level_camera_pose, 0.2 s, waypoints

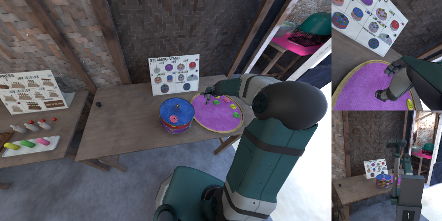R 290 583 542, 0 100 -1, 17 1 99, 53, tips 15 12 124, 21 80 125, 4 81 125. Base. Head 24 53. Camera 709, 0 80 60, 100 0 0
R573646386500600499517501599053t500500500i500500500m500500500 B500500500 E500500

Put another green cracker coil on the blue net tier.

R583651392500600500523501597054
